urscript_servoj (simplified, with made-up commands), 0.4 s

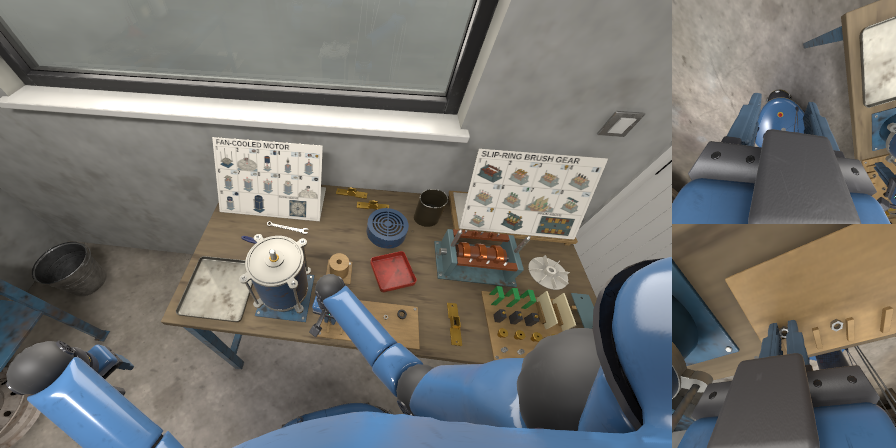R joints -23 5 74 0 -79 51, 428 -71 22, 1 0 -100, -48 -88 -1, 12. L joints 42 -6 122 0 -107 0, 333 443 224, 13 12 -98, 67 -75 0, 58. Torso joints 835. Base. Head -13 53. Camera 103 -16 953, 59 -13 -80, -22 -98 0
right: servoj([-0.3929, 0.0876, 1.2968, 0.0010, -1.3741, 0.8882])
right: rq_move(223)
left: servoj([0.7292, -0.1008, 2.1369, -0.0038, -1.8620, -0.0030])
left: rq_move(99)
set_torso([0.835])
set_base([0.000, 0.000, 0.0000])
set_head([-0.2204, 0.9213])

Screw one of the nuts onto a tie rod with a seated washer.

right: servoj([-0.3698, 0.0461, 1.5069, -0.0017, -1.5026, 0.7322])
right: rq_move(255)
set_base([0.000, 0.000, -0.0001])
set_head([-0.2180, 0.9203])
